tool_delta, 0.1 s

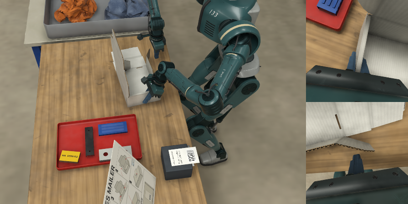R 21 1275 1389, 0 100 0, -28 0 96, 0. L -36 1286 1093, -47 87 -14, -29 0 96, 9. Base. Camera 2112, 0 77 64, 100 0 0

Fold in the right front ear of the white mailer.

R534527512500500500501 L495499510501501499491 B500500500
